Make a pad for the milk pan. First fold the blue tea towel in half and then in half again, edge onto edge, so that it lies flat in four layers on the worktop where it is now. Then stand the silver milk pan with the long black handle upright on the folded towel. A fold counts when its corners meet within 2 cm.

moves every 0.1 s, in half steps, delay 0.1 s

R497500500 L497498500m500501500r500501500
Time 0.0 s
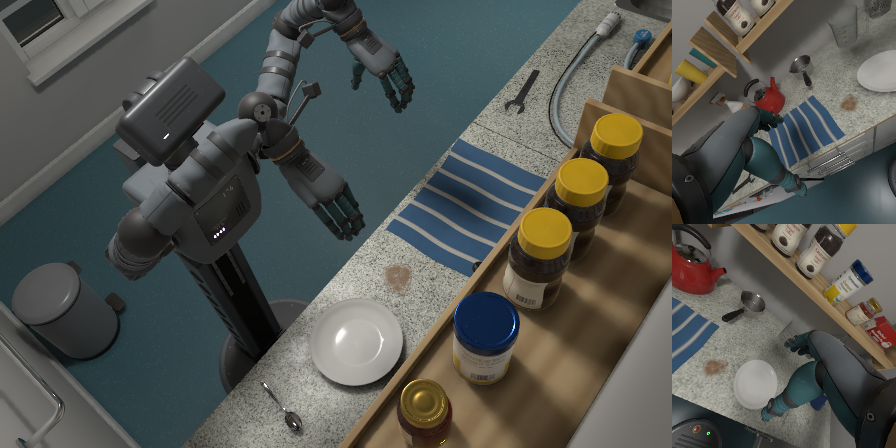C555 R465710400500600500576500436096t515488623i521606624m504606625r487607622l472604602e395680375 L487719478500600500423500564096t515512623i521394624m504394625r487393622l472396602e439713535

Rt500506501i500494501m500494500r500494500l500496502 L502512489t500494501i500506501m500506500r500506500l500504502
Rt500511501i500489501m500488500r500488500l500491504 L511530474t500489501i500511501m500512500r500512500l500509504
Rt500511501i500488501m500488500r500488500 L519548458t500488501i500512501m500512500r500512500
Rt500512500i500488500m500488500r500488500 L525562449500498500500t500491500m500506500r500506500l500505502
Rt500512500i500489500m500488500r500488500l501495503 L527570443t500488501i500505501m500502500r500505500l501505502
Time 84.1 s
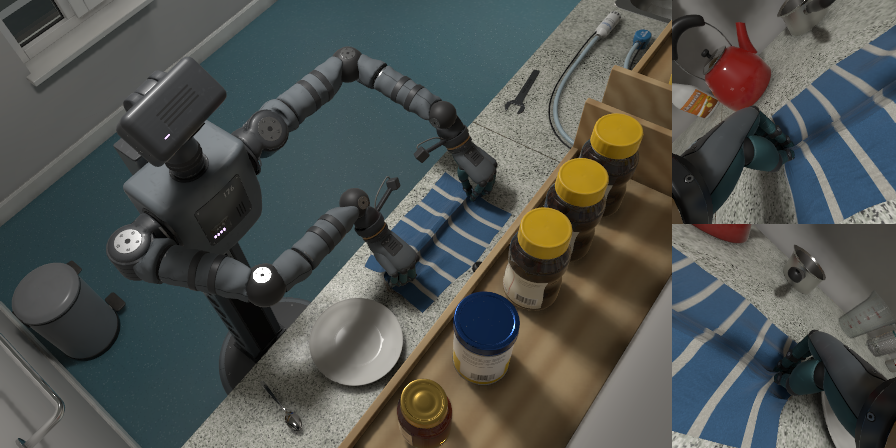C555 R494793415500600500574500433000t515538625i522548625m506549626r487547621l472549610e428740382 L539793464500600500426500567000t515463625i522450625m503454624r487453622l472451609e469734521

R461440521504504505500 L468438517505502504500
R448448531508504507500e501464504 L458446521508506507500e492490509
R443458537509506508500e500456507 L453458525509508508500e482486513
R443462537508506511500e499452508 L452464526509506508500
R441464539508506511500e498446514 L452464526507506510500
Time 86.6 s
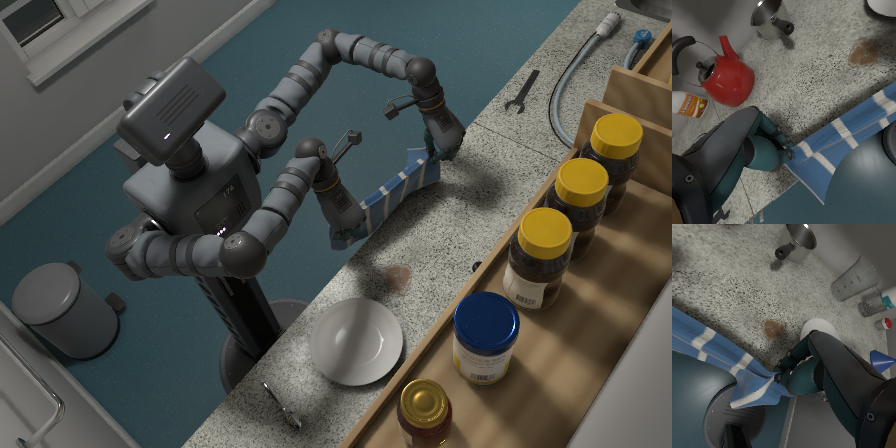C555 R467770431484597518563524426000t515538625i522549625m506549626r487547621l472549610e425713382 L518770474484597518437476574000t516463625i522450626m503454624r487453622l472451609e460725528

R537528453 L537528455
R532534456499500498500 L535534457
R531540457498500497500e505544484 L533538458
R530542460498500497500e506554485 L532540459
R532542459498500497500e506552491 L530542460
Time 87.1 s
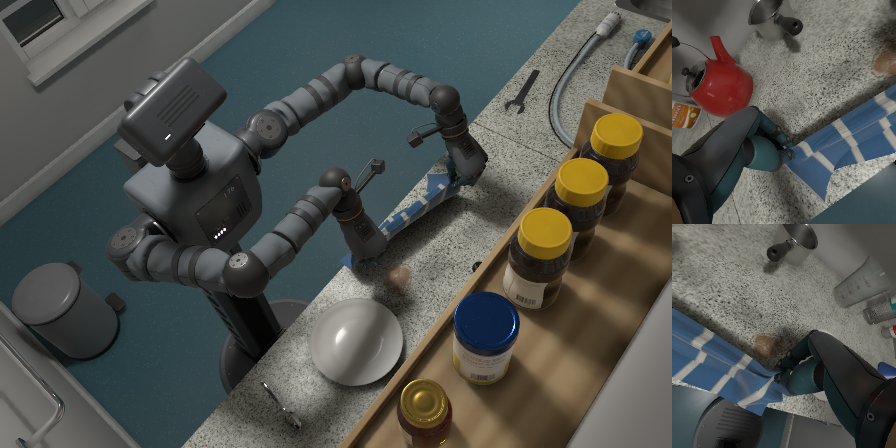C555 R477780418485597518563523426000t515538625i522549625m506549626r487547621l472549610e425720376 L529780462484597518437476574000t516463625i522450626m503454624r487453622l472451609e473736517

R530542460496500495500e505556494 L530542460
R529540461e504554495 L530540463
R525534467498500497500e502542499 L526534468
R518528474t505539479e504528505 L520526473500500500500
R508516484t504532484i497485492m499493495r500504501l500503500e501518504 L509514486t503468484i498517492m501502498r500497500l499496500e511518474
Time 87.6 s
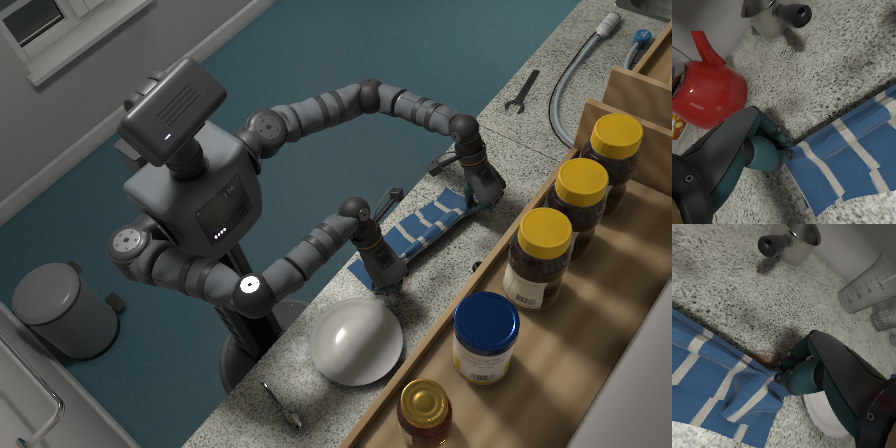C555 R486791408487598515564520425000t515538625i522549625m506549626r487547621l472549610e425733373 L537791451484597518437476574000t516463625i522450626m503454624r487453622l472451609e481745505

Rt502511495i499501499m499506499r500511501l499510501 Lt501488494i499500498m500490500r500489501l499490501e504502489
Rt500492499i499515500m498514500r500515501l500519500 L496498501t500507499i500491499m500481502r500485500l499483501
Rt500486500i499517501m499512500r500516500 Lt500513500i501484500m500483501r500482501l501484500
Rt500483501i499517499m499514500r500510499l501509499 Lt500516501i500484499m501486501r500490499
Rt500491501i499508500m500507500r500507499l501505499 Lt499509501i500490500m500494500r500494499l501494499
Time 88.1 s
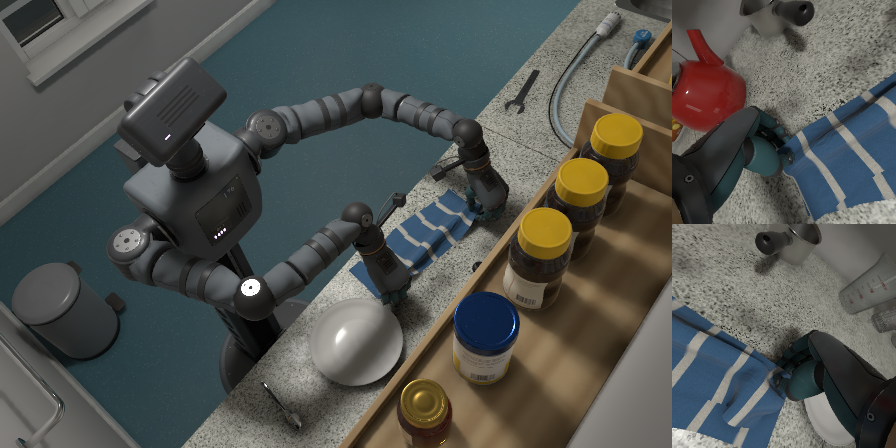C555 R487792406488598515564520425017t515531624i521564626m504562625r487563622l472567610e425735373 L538792450484597518437476574018t515469624i521438625m504437625r487435622l472434610e482746503

Rt500498500i500502499 Lt500502501i500498500r500498499
Rt500501500i500498500 Lt500499500
hold
hold
L497500500
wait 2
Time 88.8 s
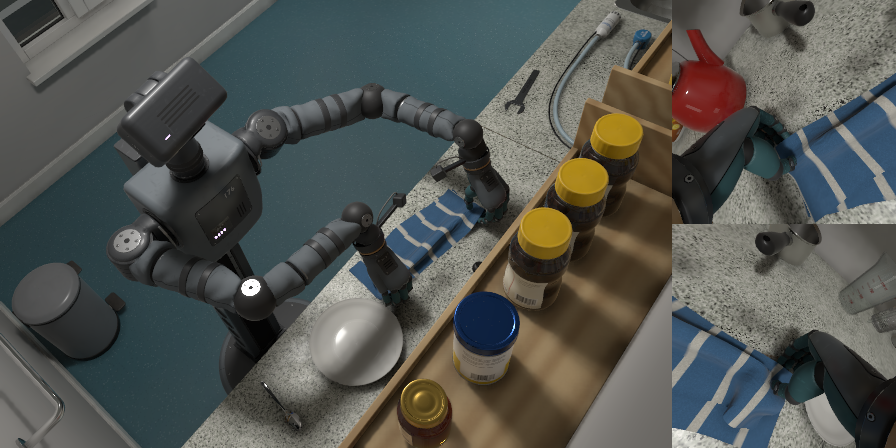C555 R487792406488598515564520425026t515526624i521567625m504567625r487568621l473570609e425735373 L539792450484597518437476574027t515474624i521432625m504432625r487432621l472430609e482746503

R497506500i500501500 L496502501
R497512500t500502500i500498500m500497500r500497500l500497500 L496506501t500498500i500503500m500502500r500502500l500503500
Rt500505500i500496500m500495500r500495500l500495500 L497506500t500496500i500505500m500504500r500504500l500505500
Rm500495500 Li500505500r500504500l500505500
Rt500504500i500496500m500495500r500495500l500495500 Lt500496500i500505500m500504500r500504500l500505500
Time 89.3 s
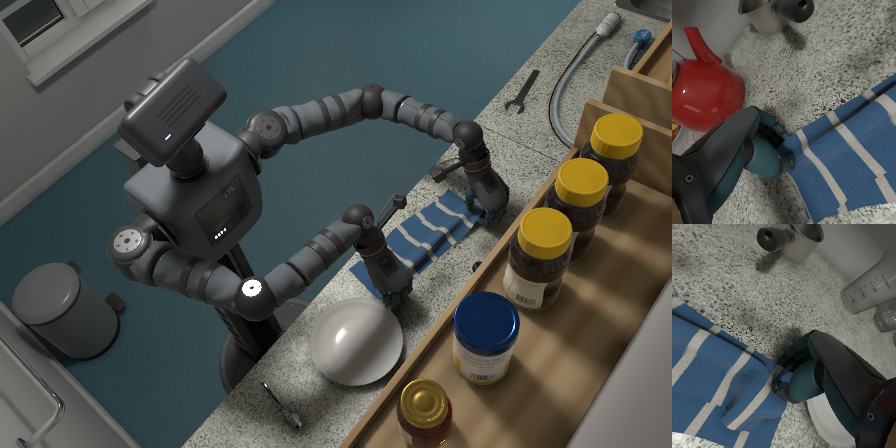C555 R487794406488598515564520425020t515529624i521565625m504564625r487565622l472566609e425736373 L539794450484597518437476574021t515471624i521436625m504435625r487435621l472434609e482747503

Rt500504500i500496500m500495500r500495500l500495500 Lt500496500i500505500m500504500r500505500l500506500
Ri500496500m500495500r500495500l500495500 Li500505500m500504500l500506500
Rt500504500i500496500m500495500r500495500l500495500 Lt500496500i500506500m500504500r500505500l501506500
Rt500504500i500496500m500495500r500495500l500495500 Lt499496500i500506500m500504500r500505500l501506500
Rt500504500i500495500m500495500r500495500l500495500 Lt499496500i500506499m500504500r500505500l500506500
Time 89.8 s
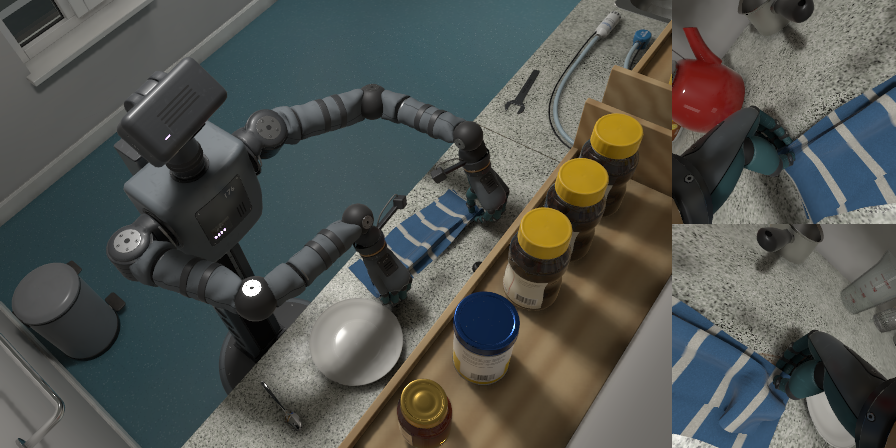C555 R487794406488598515564520425008t515534624i521559625m504557626r487557622l472559609e425736373 L539794450484597518437476574009t516466624i521443626m504441625r487441621l472442609e482747503

Rt500504500i500495500m500494500r500495500l500495500 Lt500496500i500506499m500504500r500505500l500506500
Rt500504500i500495500m500494500r500495500l500495500 Lt500495500i500506499m500504500r500505500l500506500
Rt500504500i500495500m500494500r500495500l500495500 Lt500495500m500505500r500505500
Rt500506500i500494500r500495500l501495500 L496498501t500494500i500505499m500505500r500505500
Rt500507500i500493499 Lt500493499m500505500r500505500
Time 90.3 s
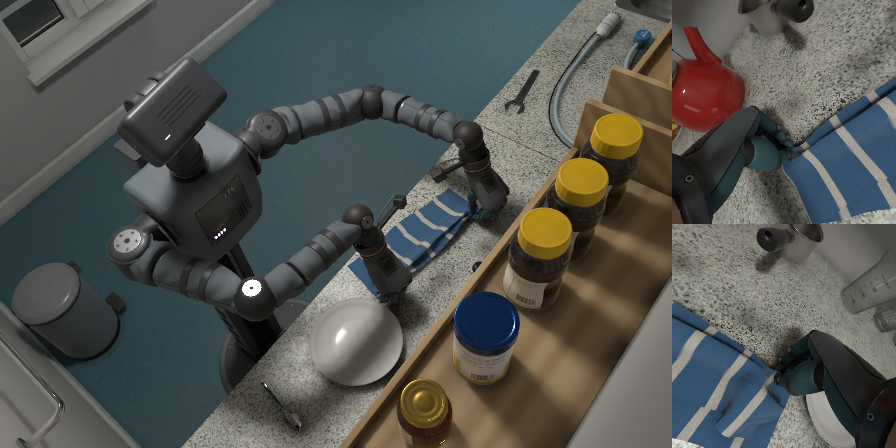C555 R487794406488598515564520425000t515537625i521554626m504550627r487550622l472551609e425736373 L539794450484597518437476574000t515463625i522448626m504447625r487449622l472451610e482747503

Rt501511497m500495498 Lt500491499i499505498m500505500
Rt502526489i498485494m501491495 Lt501489497i499507498m501502499
Rt505539480i497478490m501487492 Lt502474490i498515494m501505497
Rt506542477i497476489m502486492 Lt505462480i497522490m501509494
Lt505459477i496524488m501511494
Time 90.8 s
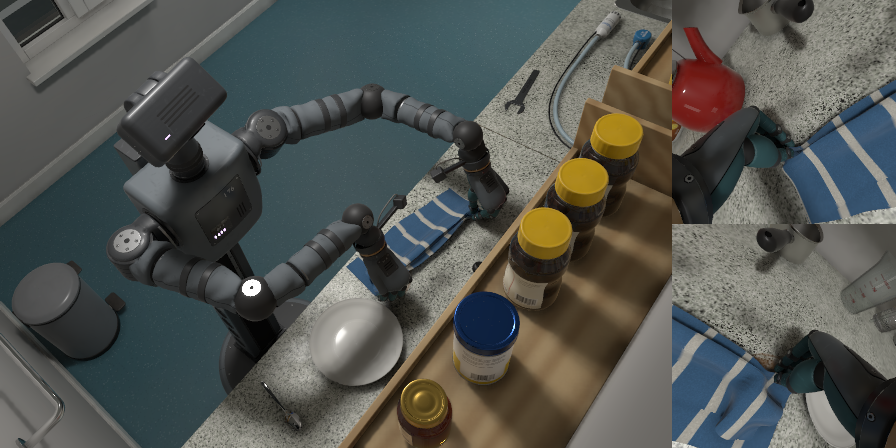C555 R487794406488598515564520425000t515538626i521552626m506550627r487547622l473549609e425736373 L539794450484597518437476574000t515460626i524449626m504450626r487453622l472451609e482747503

hold
Lt506460478i496524488
hold
Rm503488493
hold
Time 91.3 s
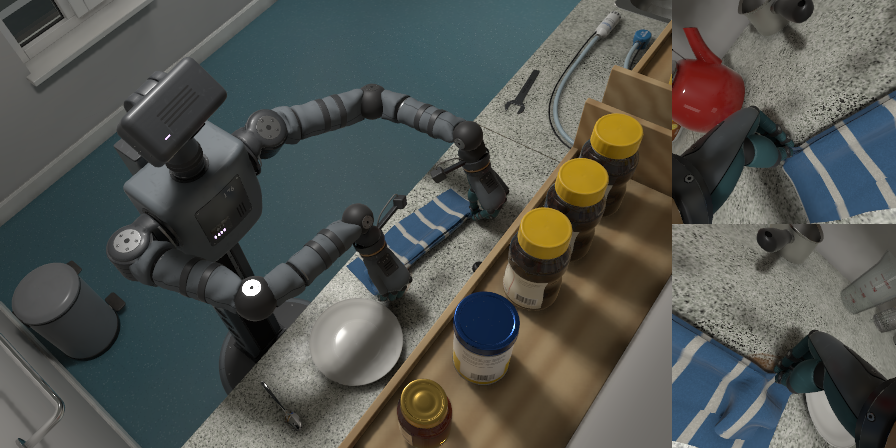C555 R487794406488598515564520425000t513538625i521550626m502549626r487547622l473549609e425736373 L538794450484597518437476574000t515459625i522448626m504450625r487453622l472451609e482747503

R494498502 L494496502
R484482512m501487492 L487480512
R473462525 L477460527
R463448535 L467446539
R457442542t507541478 L462442546
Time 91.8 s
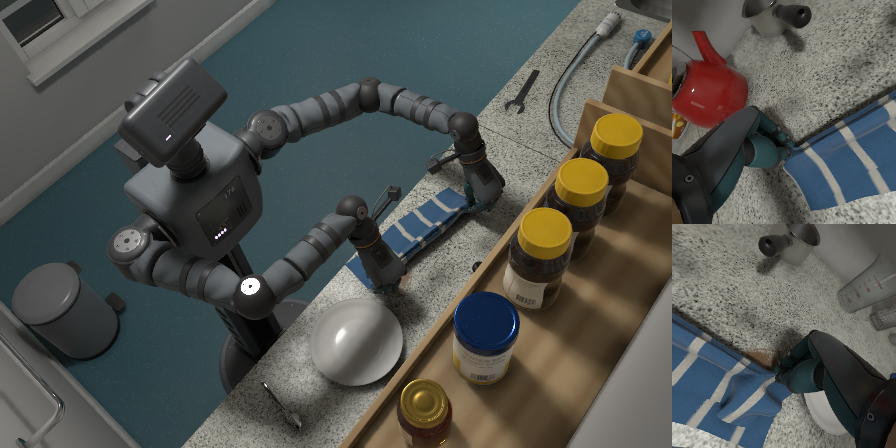C555 R484788410488598515564520425000t513539625i521550626m502549626r487547622l473549609e425734373 L536788454484597518437476574000t515459625i522448626m504450625r487453622l472451609e480745506

R453444545e505458516 L458444551
R453450547501500504500e502446519 L457448552
R451454549e500438527 L455452553
R451456551502500503500e497438530 L453454555
R453460550502500503500e497446532 L455456553
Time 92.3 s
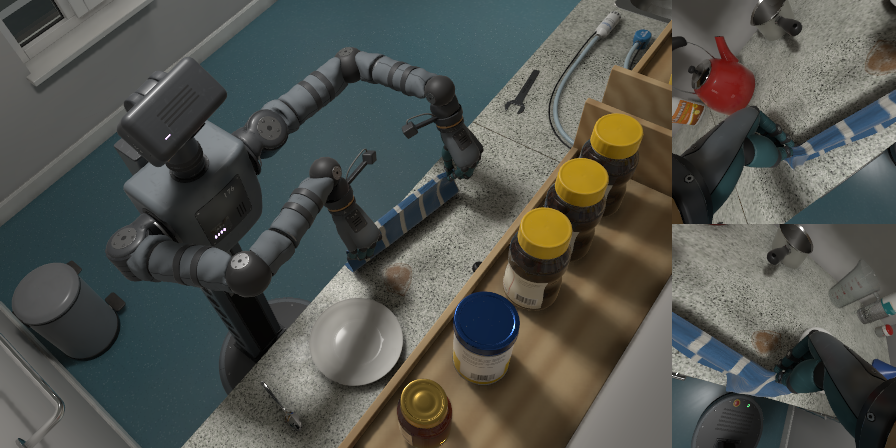C555 R472774424487598516563520425000t513539625i521550626m502549626r487547622l473549609e425721377 L524774468484597518437476574000t515459625i522448626m504450625r487453622l472451609e470733520

R455462546502500503500e494450532 L459460548
R463470537502498503500e491454529 L465468541
R472478526502498503500e492462523 L474476532
R482488513e496480515 L485486516
R492496503 L496494505500502497500
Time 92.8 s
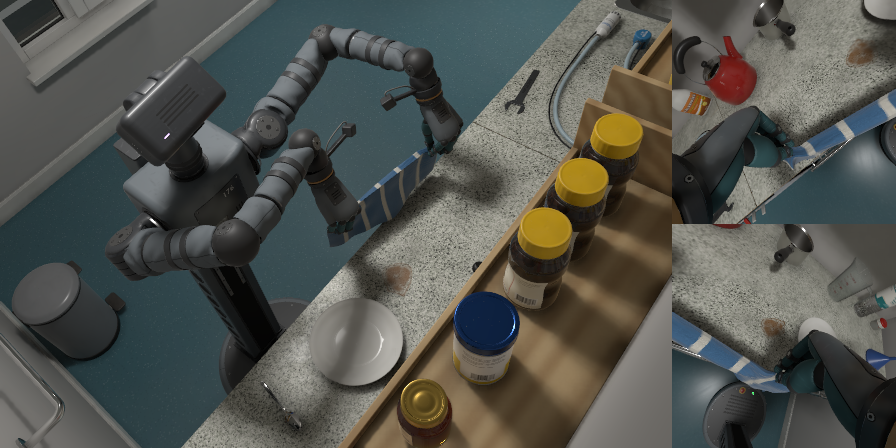C555 R463766435485597517563523426000t513539625i521550626m502549626r487547622l473549609e423707385 L515766479484597518437476574000t515459625i522448626m504450625r487453622l472451609e458723529

hold
hold
L498498501
hold
hold
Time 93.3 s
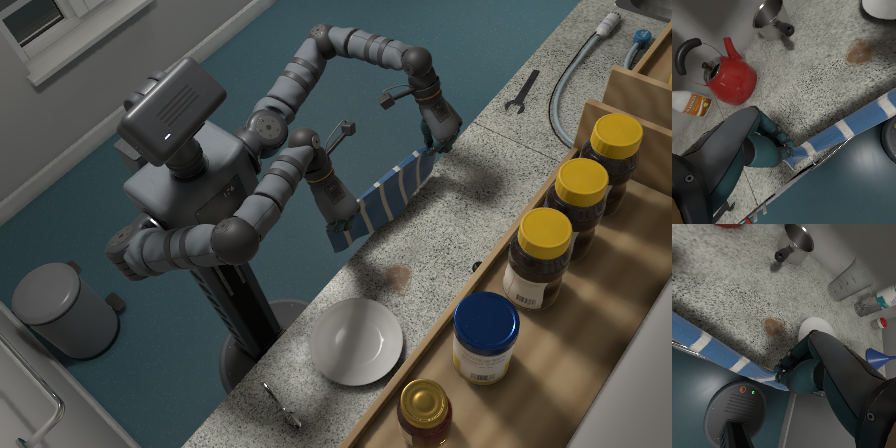C555 R463766435485597518563523426000t513539625i521550626m502549626r487547622l473549609e423706385 L515765479485597519437476574000t515459625i522448626m504450625r487453622l472451609e457722529

hold
hold
hold
hold
hold
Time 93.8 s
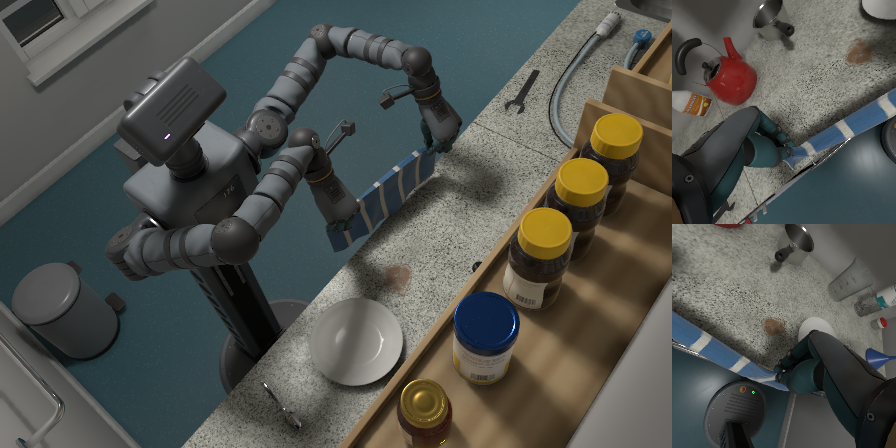C555 R463766435485597518563523426000t513539625i521550626m502549626r487547622l473549609e423706385 L515765479485597519437476574000t515459625i522448626m504450625r487453622l472451609e457722529

hold
hold
R508512484 L510510487
R522524469 L524522472
R532528459 L536526461
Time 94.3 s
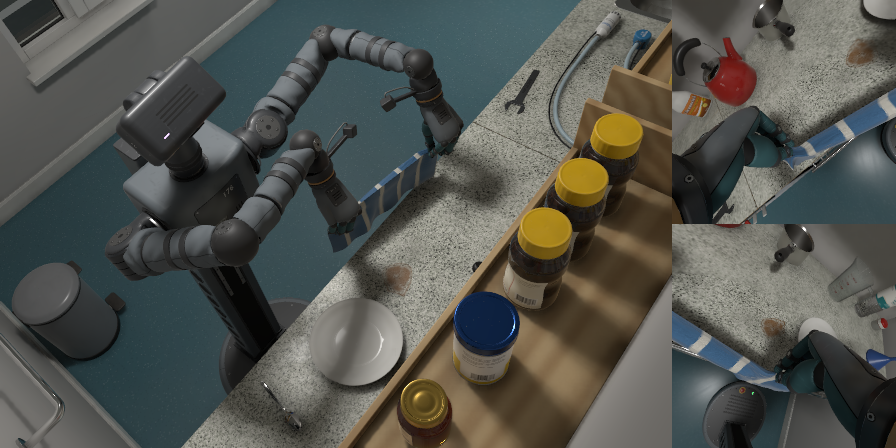C555 R464767433484597518563523426000t513539625i521550626m502549626r487547622l473549609e423707384 L517767477485597518437476574000t515459625i522448626m504450625r487453622l472451609e458723529

R537528453 L541528457
R535532454e508540477 L538532457
R532538456499500498500e512556479 L535536459
R531542457498500497500e510560480 L533538461500498500500
R531542457e507558482 L531540462
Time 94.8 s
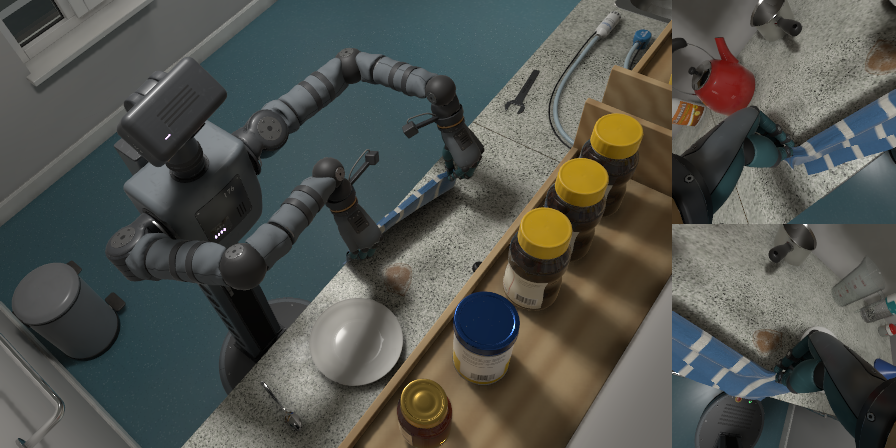C555 R474776421485597518563523426000t513539625i521550626m502549626r487547622l473549609e424716378 L527776466484597518437476574000t515459625i522448626m504450625r487453622l472451609e471734520

R529542456498500497500e505552486 L531542462
R529544456e504554489 L531542462
R529544459496500498500e502554493 L533540463
R527542460 L529540466
R524536465498500497500e500534497 L523534471
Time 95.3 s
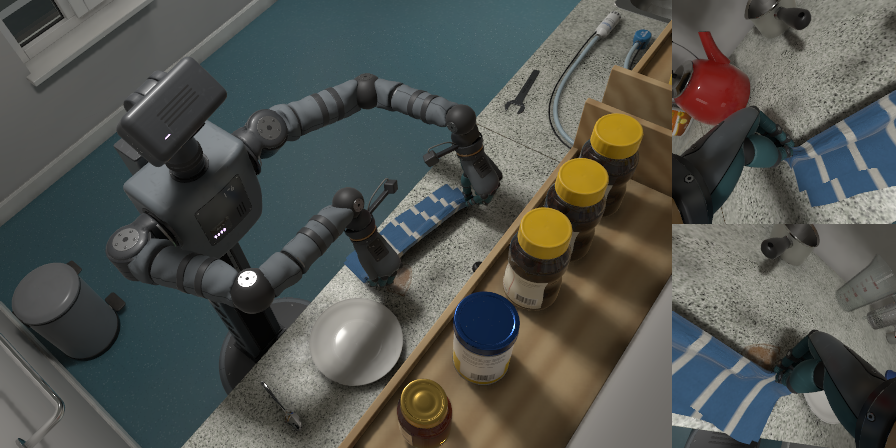C555 R483788411486598516563521425000t513539625i521550626m502549626r487547622l473549609e425730374 L536788455483597518437475574000t515459625i522448626m504450625r487453622l472451609e479744508

R517526472e499534498 L518524477e515512469
R507514482e500524500 L509512488e510502480
R498506491 Le504504489
L498500501
hold
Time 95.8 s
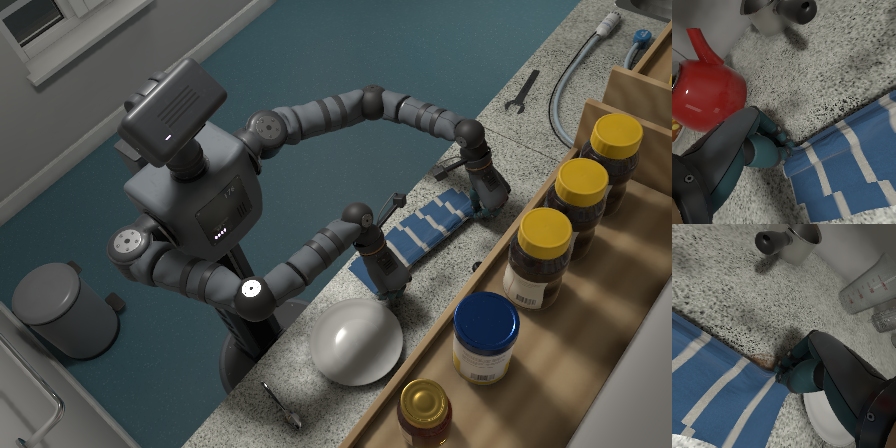C555 R487792406488598515564520425000t513539625i521550626m502549626r487547622l473549609e425736373 L539793450484597518437476574000t515459625i522448626m504450625r487453622l472451609e482747502

L498498501499500498500t505461478
L498500501494500492500t504470485i497518492m500507496r500497500l500498500
L498500504488500487500t502486494i498508496m500502498r500496500l500496500
L498500504484500485500t501504499i499493500m500493500r500490501l499487501
L498500501484500485500t501500499i499500499m501498500r500496500l500495500
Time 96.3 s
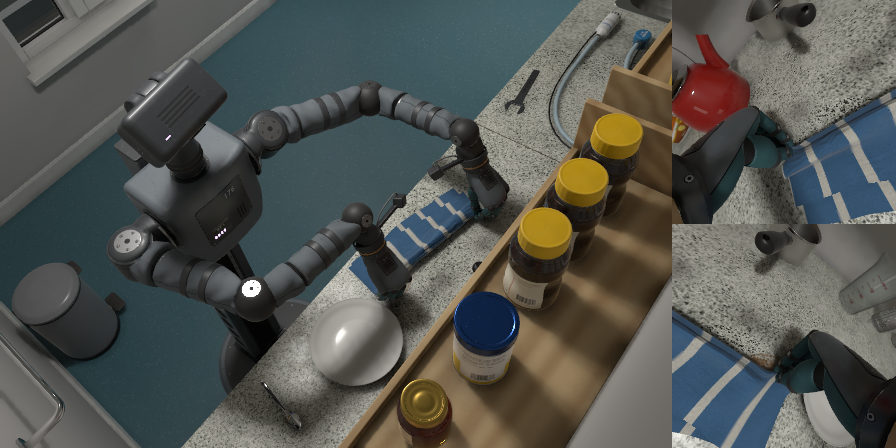C555 R487793406488598515563519425000t513539625i521550626m502549626r487547622l473549609e425736373 L540793450490599512436484575000t515459625i522446626m504449625r487450621l472448609e480747506

L497502500484500485500t500506500i499496499m500492501r500492500l500493500
L499502498484500485500i500499498m500497500r500497500l501499499
L499500498484500485500t499511500i500492498m500492500r500491500l501494499
L496500498484500485500t500503500i500497500m500498500r500498500l500498500
L496498498482500486500t500506500i500493501m500494500r500493500l500493500
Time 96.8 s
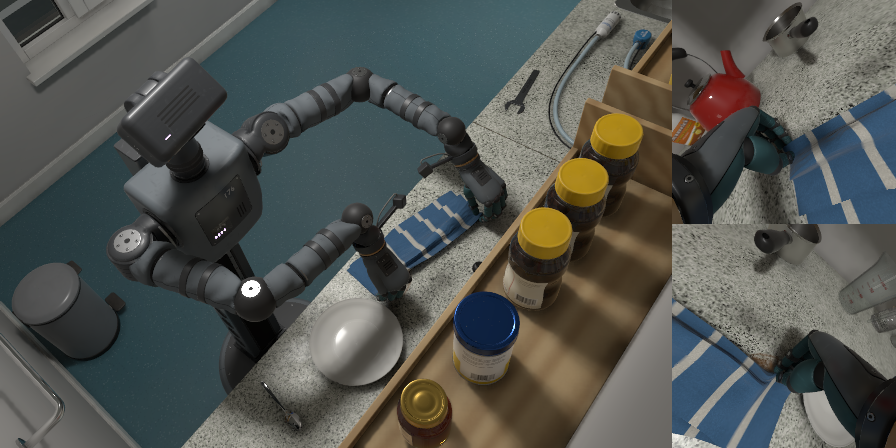C555 R487793406487598515564519425000t512540625i521549625m502549626r487547622l473549609e425736373 L541794450504600496435505576013t515468624i521440624m504440625r487440622l473439609e475743514

L497496500482500486500t500502500i500497501r500496500
L499494498485500486500t500508500i500492500m500491500r500491500l500491500
L499494498486500488500t500508500i500492500m500492500r500492500l500492500
L497496500491500492500
Lm500497500l500497500
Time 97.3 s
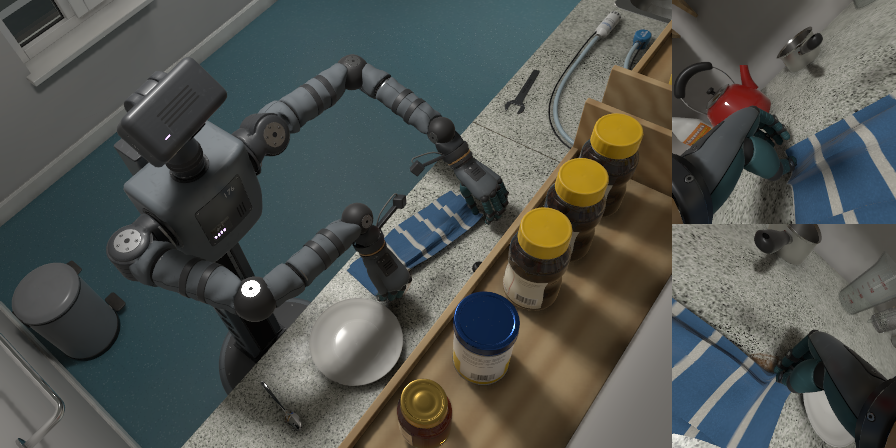C555 R487793406487598515564519425000t512540625i521549625m502549626r487547622l473549609e425736373 L542793449516597482437524574031t515476624i521430625m504431625r487430622l473428609e471738519

hold
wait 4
L493498498
hold
hold
hold
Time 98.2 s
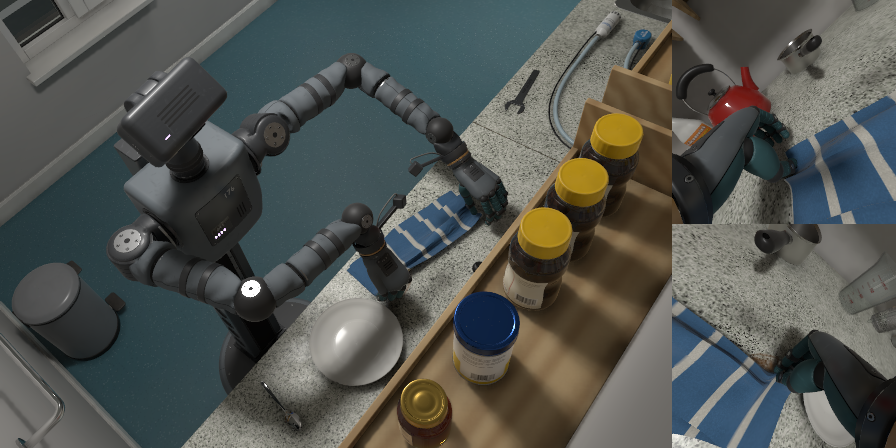C555 R487793406487598515564519425000t512540625i521549625m502549626r487547622l473549609e425736373 L541793448517597481437525574034t515478624i521428625m504429625r487428622l472427609e471737520

hold
L488496507490502493500
L479494515482502486500
L477494522485500486500
L481494522488498491500
L483496520492498493500
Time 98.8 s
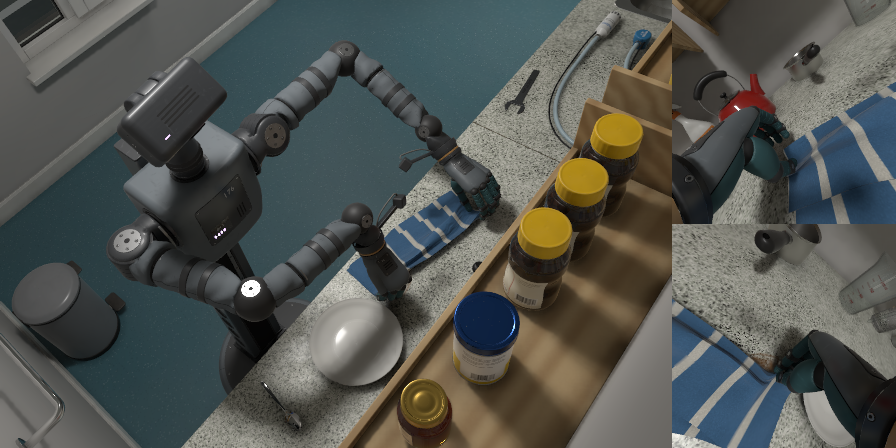C555 R487793406487598515564519425000t512540625i521549625m502549626r487547622l473549609e425736373 L538792452524593471440538571034t515478624i521428625m504429625r487428622l472427609e468730523

L478498521495500496500
L475500523
L475500526
L472500526e476506518
L472498526e473508517
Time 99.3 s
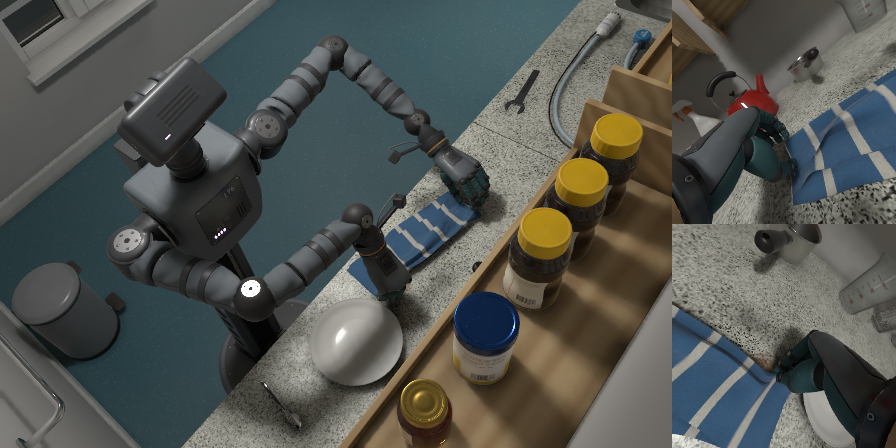C555 R487793406487598515564519425000t512540625i521549625m502549626r487547622l473549609e425736373 L533792459526591468441541569034t515478624i521428625m504429625r487428622l472427609e461729528

L473498525e473508517
L475500526e472506516
L476498525e474506515
L484486515504508502500e489500506
L491468504509514506500e505488496
